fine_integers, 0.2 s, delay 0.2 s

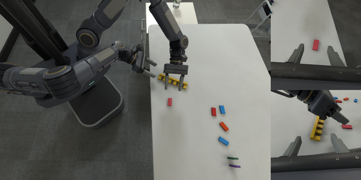R 378 371 65, 70 52 -48, 66 -73 18, 75. L 523 373 65, 60 -61 -52, -70 -71 2, 60. Camera 622 58 688, -32 23 -92, 63 78 -2
37804,37081,6451,-23152,-10372,-14607,7500,52268,37340,6499,22721,-9154,12558,5962

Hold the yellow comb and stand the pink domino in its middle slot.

38267,38100,5383,-24549,-6994,-14042,7500,53094,36778,5310,22456,-10219,11958,5962
